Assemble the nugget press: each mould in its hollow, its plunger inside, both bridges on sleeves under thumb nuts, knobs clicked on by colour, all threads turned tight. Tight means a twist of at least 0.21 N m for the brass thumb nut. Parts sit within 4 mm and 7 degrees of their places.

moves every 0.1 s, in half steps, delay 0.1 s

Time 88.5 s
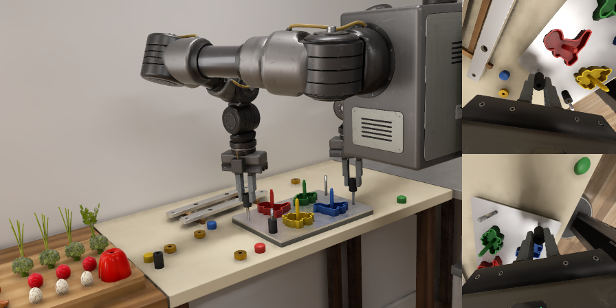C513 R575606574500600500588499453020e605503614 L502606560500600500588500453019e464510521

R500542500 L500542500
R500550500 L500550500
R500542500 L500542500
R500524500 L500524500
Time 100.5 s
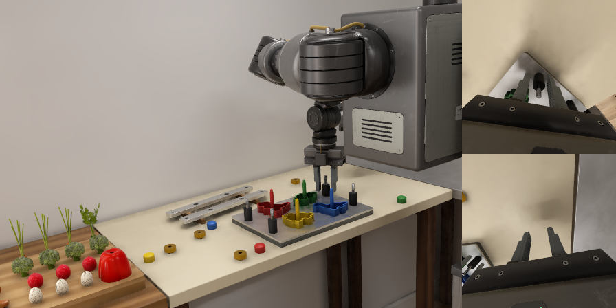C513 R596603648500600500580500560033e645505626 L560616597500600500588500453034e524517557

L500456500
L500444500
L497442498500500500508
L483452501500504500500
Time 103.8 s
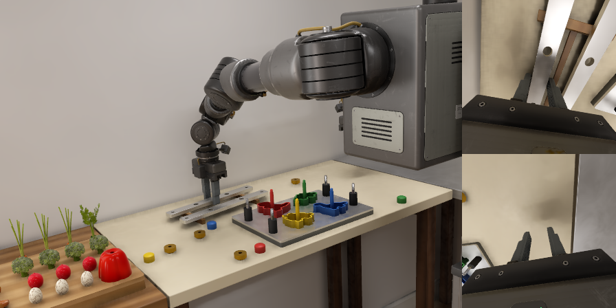C513 R596603648500600500580500560033e645505626 L476620603500600501562501422030e497528547

hold
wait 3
L509480493
L521460489
L538448483500504500500
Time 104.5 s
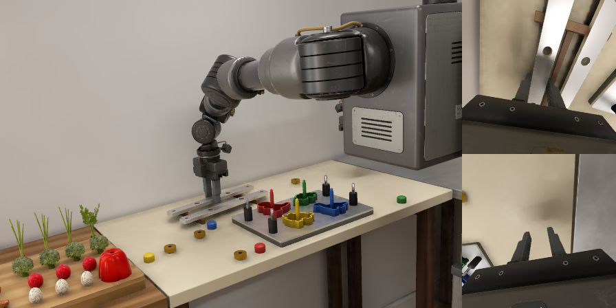C513 R596603648500600500580500560033e645505626 L477618602500600501562501422029e495526546

L559452472498506499500
L581456462498506499500
L599460455500506500500
L615464448501506498500
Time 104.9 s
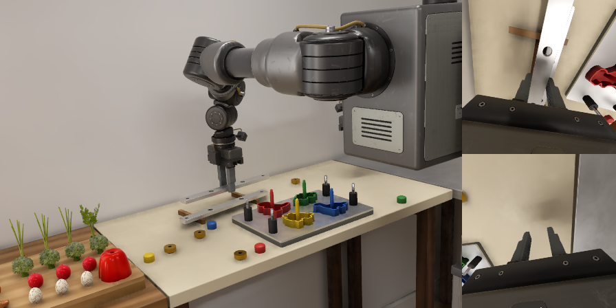C513 R596603648500600500580500560033e645505626 L491609596500600500559500420029e486514541

L624466444499504497500
L622468445498504499500
L611470450498506499500
L592478460498506499500
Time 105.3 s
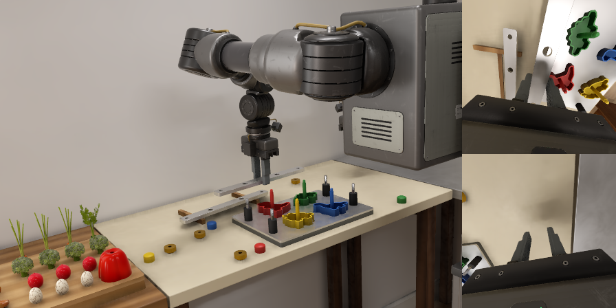C513 R596603648500600500580500560033e645505626 L516602585500600501556501417029e483508539

L571488468498506499500e526482515
L547500477e522484513
L530508485e519490511
L513508494500502500500
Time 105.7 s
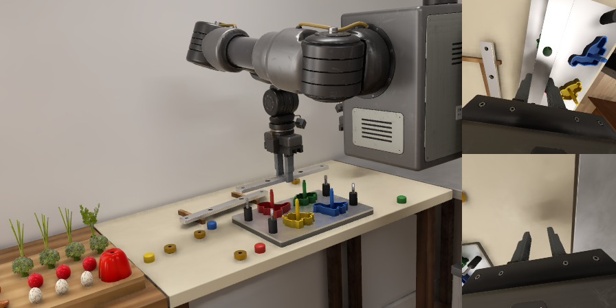C513 R596603648500600500580500560033e645505626 L530600579500600500554500416029e488505542

L504504498
hold
hold
hold
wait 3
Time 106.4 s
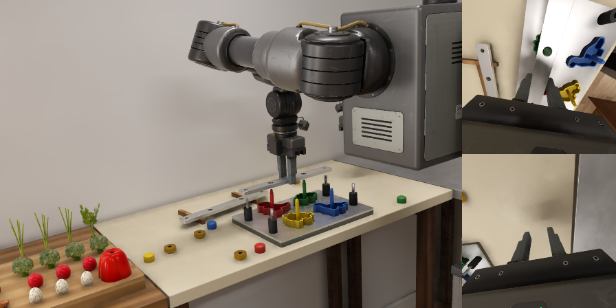C513 R596603648500600500580500560033e645505626 L531601578500600500553500415029e489505543

hold
L502500501
L503502499
L503504499
L503506499
L500510500
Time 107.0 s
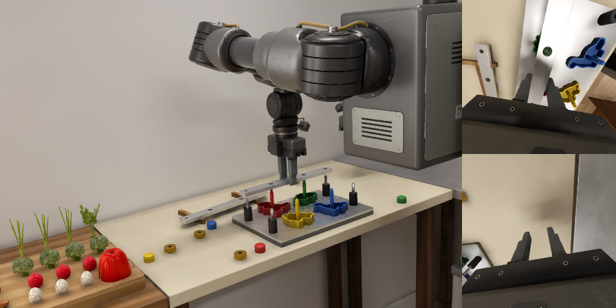C513 R596603648500600500580500560033e645505626 L531602578500600500553500415029e489505543

L500514500
L500514500
L500514500
L501514498
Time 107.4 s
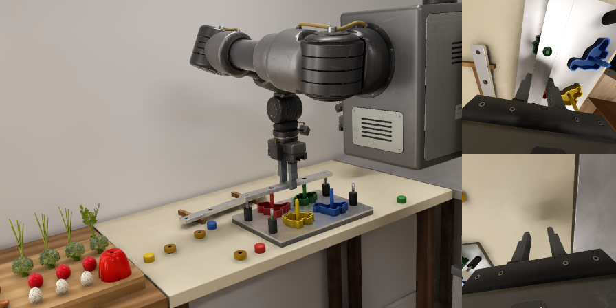C513 R596603648500600500580500560033e645505626 L531605578500600500553500415029e490508543

L501514498
L500512500
L500508500
L500504500500498500500
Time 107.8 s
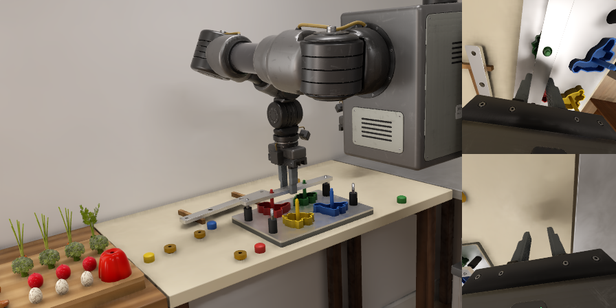C513 R596603648500600500580500560033e645505626 L531608578500600500553500415029e490510544

hold
L500500500500500500500
L500500500500502500500
L501504498
L501506498500500500500
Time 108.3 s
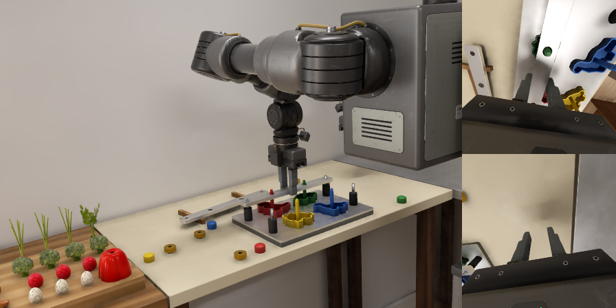C513 R596603648500600500580500560033e645505626 L531609578500600500553500415029e490511544

L500508500
L500508500
hold
L500500500
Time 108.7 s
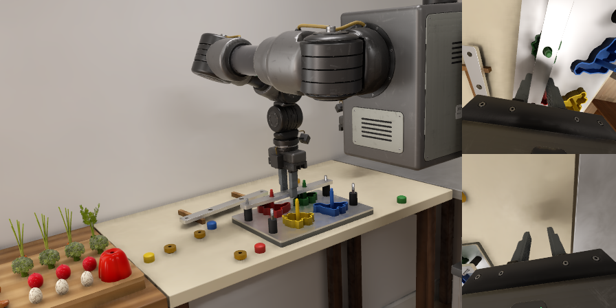C513 R596603648500600500580500560033e645505626 L531611578500600500553500415029e490512544

hold
hold
L500500500500500500513
hold
hold
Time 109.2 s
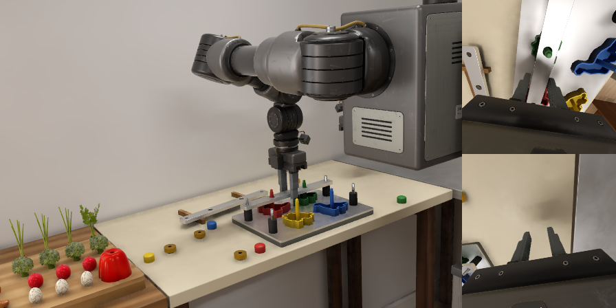C513 R596603648500600500580500560033e645505626 L531611578500600500553500415041e490512544

hold
L501492498
L501478498
L489464503500498500500
L471458506
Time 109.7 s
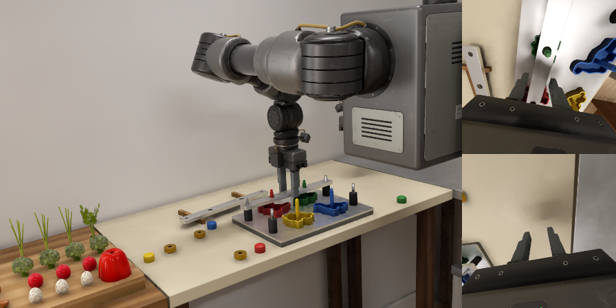C513 R596603648500600500580500560033e645505626 L531609578500600500553500415042e490511544

L446462512500496500500
L426470519500494500500
L401492525500492500500
L379520530500492500500
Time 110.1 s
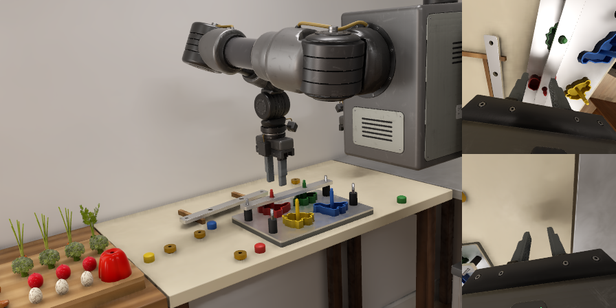C513 R596603648500600500580500560033e645505626 L521601581500600501555500417042e485505540

L377542531500492500500
L391554526500492500500
L415550521500494500500
L440538515502496501500
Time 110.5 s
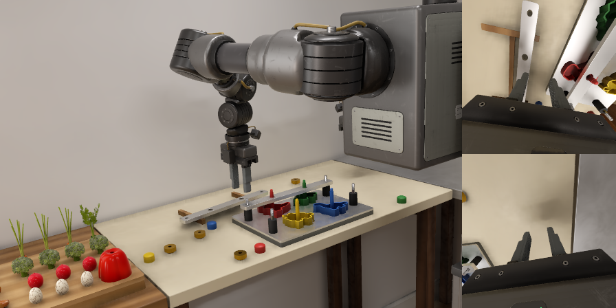C513 R596603648500600500580500560033e645505626 L496608587501600500560500420042e479510536

L462524510502496501500
hold
L497502501
hold
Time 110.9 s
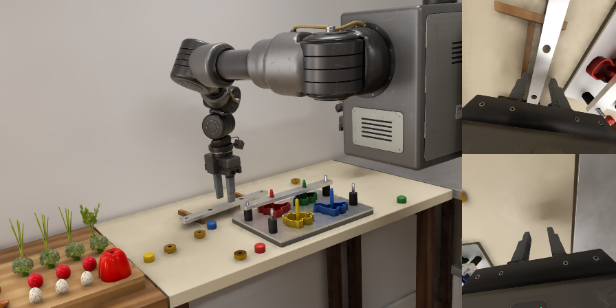C513 R596603648500600500580500560033e645505626 L487614590501600500563500422042e479515536

hold
hold
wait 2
L500512500
L501524498
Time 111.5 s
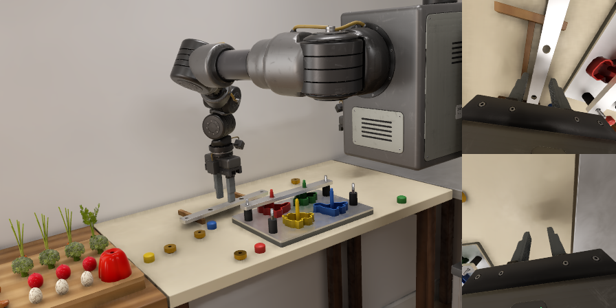C513 R596603648500600500580500560033e645505626 L487614590500600501563500422042e479515536

L501530498
L500524500500500500477
L500516500
hold
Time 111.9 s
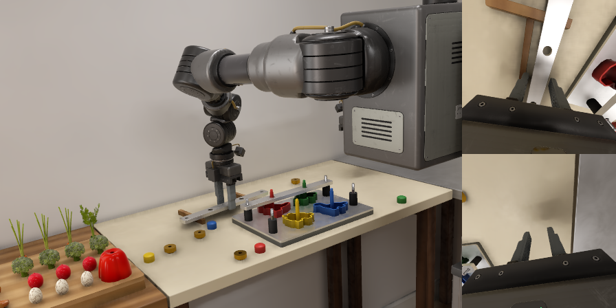C513 R596603648500600500580500560033e645505626 L487620589500600500563500422034e480519536

hold
hold
hold
R491498499500494500500 L508478495
R480498498500490500513 L518458490500502500500
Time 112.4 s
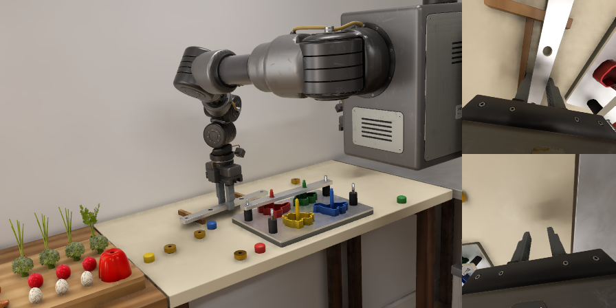C513 R596603648500600500580500560033e645505626 L487620589500600500563500422029e480519537

R464502495500484500500 L533440480
R447508491500478500500 L549436469500504500500
R424514491500476500500 L569434460500506500500e488444486
R406520490500478500500 L584440450
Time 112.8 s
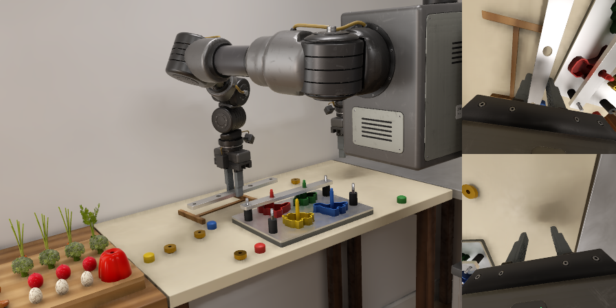C513 R586604647500600500571500570046e638506625 L496608584500600501561501420029e477511534

R394524490502478501500e391516472 L597452444498504499500
R389524487502476501500e381524461 L604464439498506499500
R389522487502476501500e383530453 L608478437
R398526488502478501500e393544445 L610490438500504500500
